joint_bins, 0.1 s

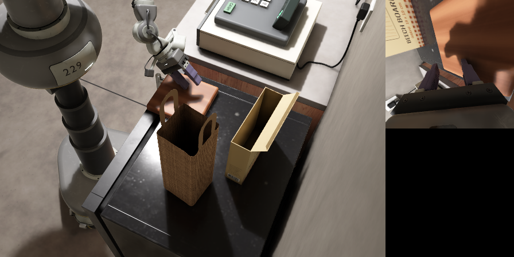R joints -93 89 -33 122 17 -44 -27, 352 276 943, 68 22 -70, -66 -24 -71, 54. Torso joints 398. Camera 913 -298 1934, -37 38 -85, 71 70 1

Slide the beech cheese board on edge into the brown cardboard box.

128 128 128 128 128 128 128 152 128
